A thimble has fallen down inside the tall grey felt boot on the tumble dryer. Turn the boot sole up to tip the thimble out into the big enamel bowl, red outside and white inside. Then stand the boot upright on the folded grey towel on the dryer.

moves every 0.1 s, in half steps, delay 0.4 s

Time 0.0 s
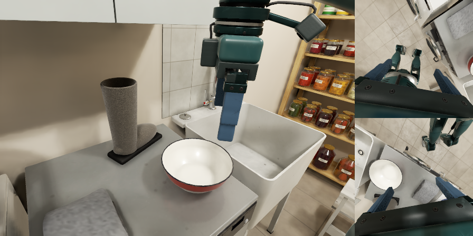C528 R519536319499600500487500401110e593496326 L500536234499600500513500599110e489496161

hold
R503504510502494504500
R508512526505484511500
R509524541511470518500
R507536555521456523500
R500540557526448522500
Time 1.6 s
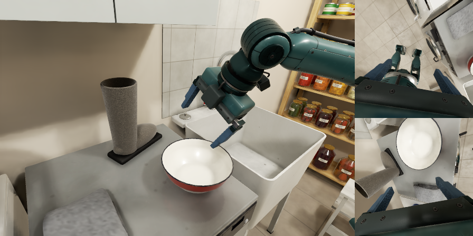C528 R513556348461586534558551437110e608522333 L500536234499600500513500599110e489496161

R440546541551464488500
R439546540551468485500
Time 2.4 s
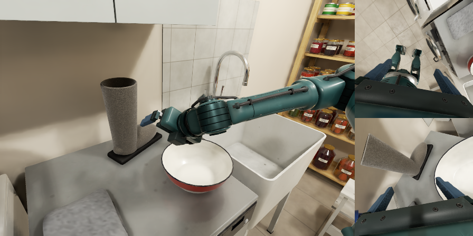C528 R488575368444555562580557521110e592527343 L500536234499600500513500599110e489496161

R447522528559500476500
R459516519550502479500
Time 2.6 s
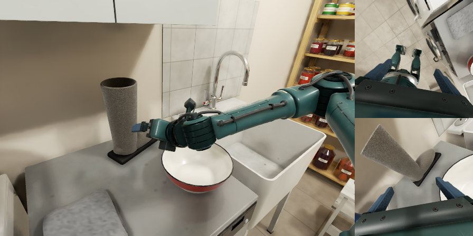C528 R481579372444545570581545537110e584532346 L500536234499600500513500599110e489496161

R475510511535504483500
R488504506519504491500
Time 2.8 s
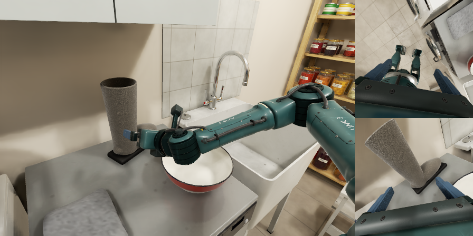C528 R474581376445533577583529547110e576540349 L500536234499600500513500599110e489496161

R495502504507502498500
R499502502501500498500
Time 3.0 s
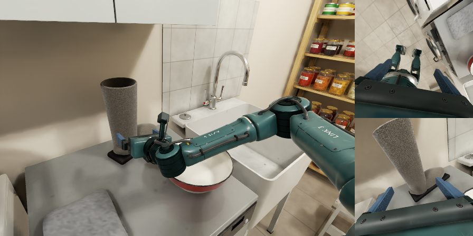C528 R468584379447520583585511551110e569548349 L500536234499600500513500599110e489496161

hold
hold
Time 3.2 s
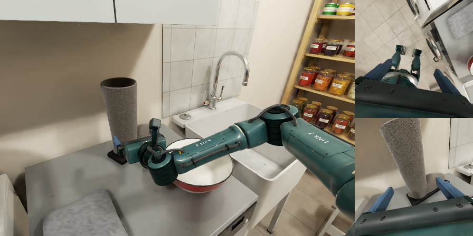C528 R466584379450514585586501551110e564554349 L500536234499600500513500599110e489496161

R495504511
R483512530
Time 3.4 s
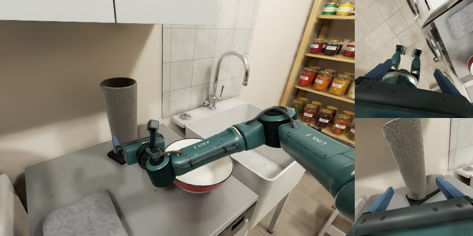C528 R466584380450513586586500550110e563555349 L500536234499600500513500599110e489496161

R469518549
R459520566500498500500
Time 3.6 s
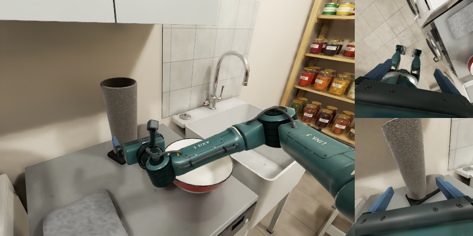C528 R466584380450513586586500550110e563555349 L500536234499600500513500599110e489496161

R454516573e465516494
R455508576e459518492
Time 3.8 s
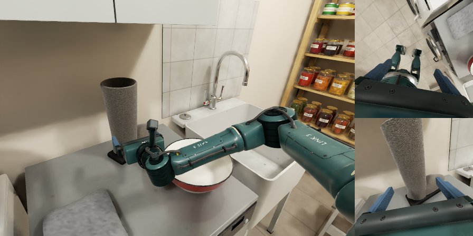C528 R465585381450513586586500550110e563555349 L500536234499600500513500599110e489496161

R459502566
R467500555
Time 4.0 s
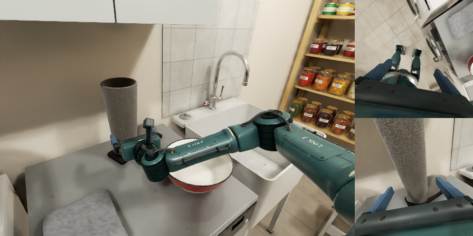C528 R461587387450513586586500550110e560557348 L500536234499600500513500599110e489496161

R475498541
R484500528
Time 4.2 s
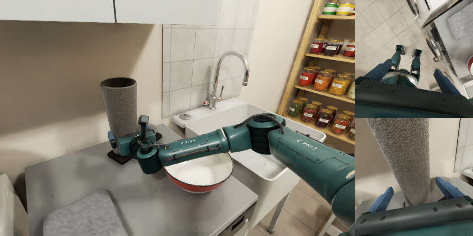C528 R456589396450513585586500551110e557559348 L500536234499600500513500599110e489496161

R492500514
hold
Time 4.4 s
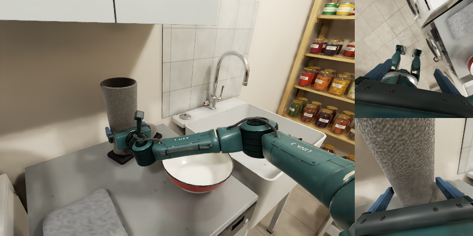C528 R452589403450513585586500551110e552562347 L500536234499600500513500599110e489496161

hold
R500500500500500500460
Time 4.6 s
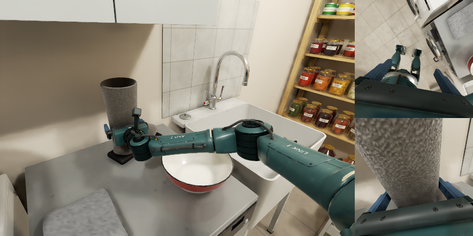C528 R449589407449513585586500551110e549563346 L500536234499600500513500599110e489496161

R500500500500500500460
R500500500500500500460
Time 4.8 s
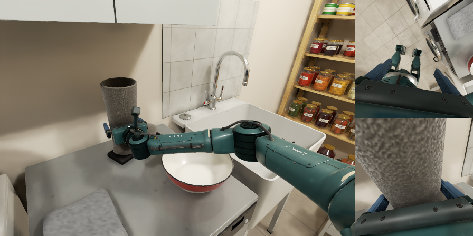C528 R449589408449513585586500551110e548564345 L500536234499600500513500599110e489496161

R500500500500500500460
R498500499500500500490
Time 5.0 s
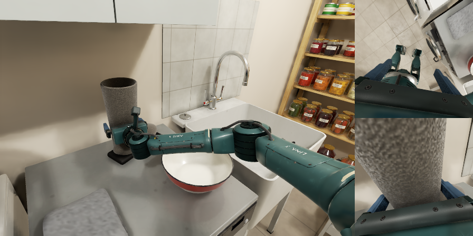C528 R449589408449513585586500551110e548564345 L500536234499600500513500599110e489496161

R498500499500500500490
R498500499500500500490
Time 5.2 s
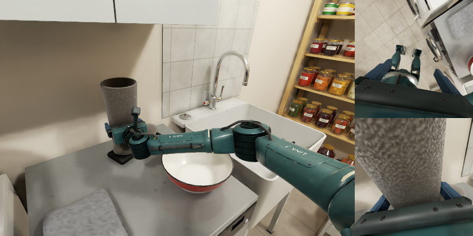C528 R449589408450513585586500551098e548564345 L500536234499600500513500599110e489496161

hold
hold
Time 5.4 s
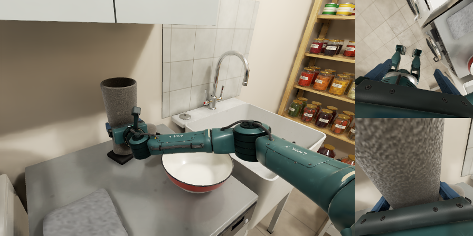C528 R449589408450513585586500551098e548564345 L500536234499600500513500599110e489496161

hold
hold
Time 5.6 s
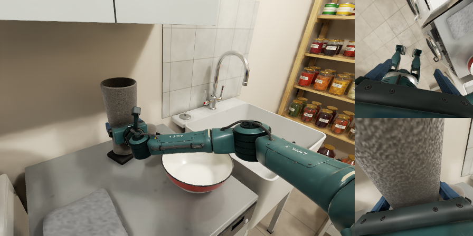C528 R449589408450513585586500551098e548564345 L500536234499600500513500599110e489496161

R506482499502498504500
R517462497505498506500
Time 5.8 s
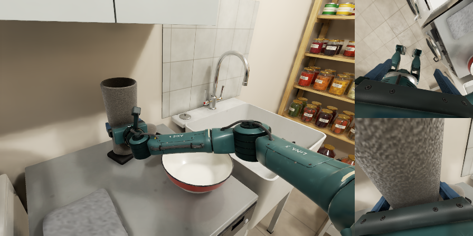C528 R449589408450513585586500551098e548564345 L500536234499600500513500599110e489496161

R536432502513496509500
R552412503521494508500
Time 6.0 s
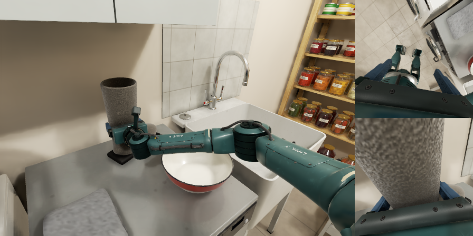C528 R449589408450513585586500551098e548564345 L500536234499600500513500599110e489496161

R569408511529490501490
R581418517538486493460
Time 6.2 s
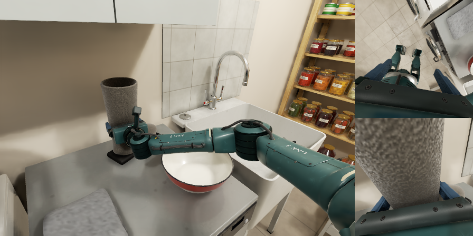C528 R450587408448512585586501552098e549563345 L500536235499600500513500599110e489496161

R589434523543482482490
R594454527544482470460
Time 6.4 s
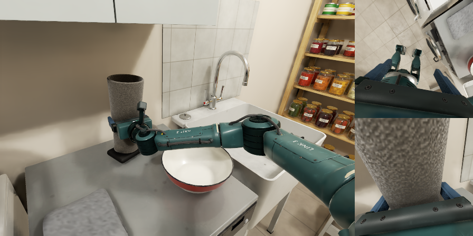C528 R454579407446506584584501554101e553560347 L500536234499600500513500599110e489496161

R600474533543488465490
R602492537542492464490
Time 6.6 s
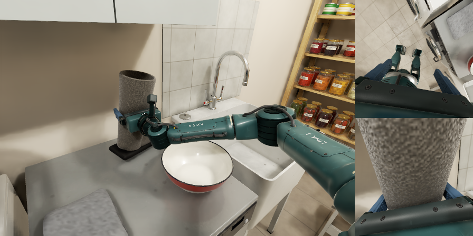C528 R461571408443497582582494557108e561554349 L500536234499600500513500599110e489496161

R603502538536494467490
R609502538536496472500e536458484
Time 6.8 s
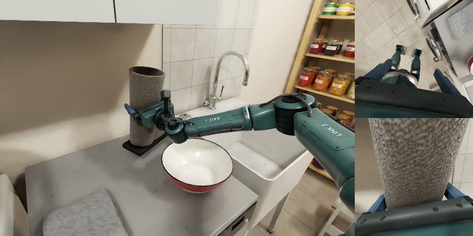C528 R471565411436489576576478561110e571546349 L500536235499600500513500599110e489496161

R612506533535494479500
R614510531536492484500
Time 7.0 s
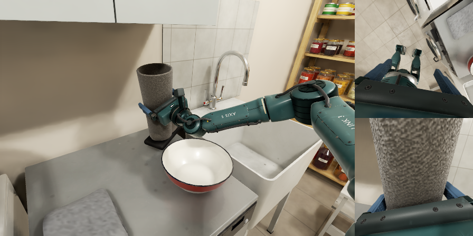C528 R481563414432487572570459559110e578538348 L500536234499600500513500599110e489496161

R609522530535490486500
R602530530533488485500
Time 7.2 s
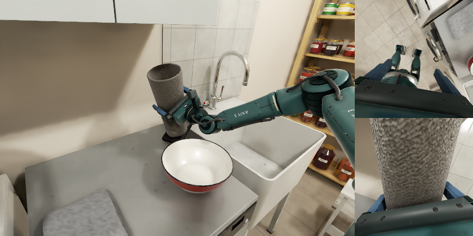C528 R493564418429486568563445554110e583532346 L500536235499600500513500599110e489496161

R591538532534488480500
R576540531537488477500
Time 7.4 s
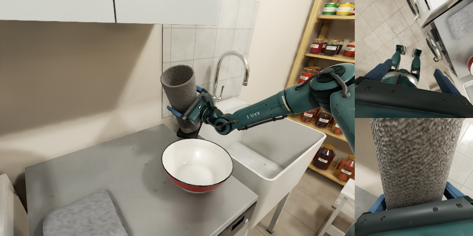C528 R505566422426482565558434548110e586528345 L500536234499600500513500599110e489496161

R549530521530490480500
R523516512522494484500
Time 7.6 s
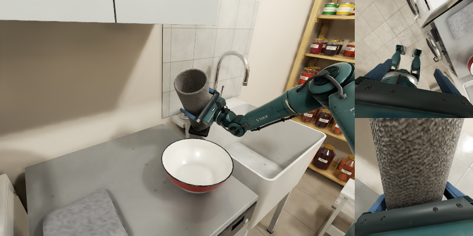C528 R517569426422479559553426542110e586528345 L500536235499600500513500599110e489496161

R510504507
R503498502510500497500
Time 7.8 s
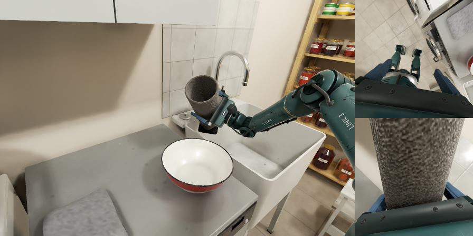C528 R526573429418478553545418536110e583532346 L500536235499600500513500599110e489496161

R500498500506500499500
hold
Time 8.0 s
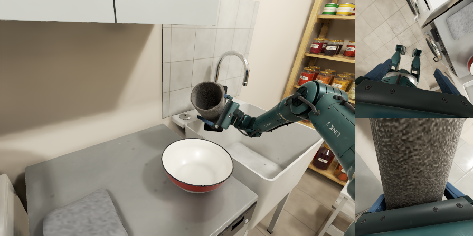C528 R531577431415479548538413530110e580538348 L500536235499600500513500599110e489496161

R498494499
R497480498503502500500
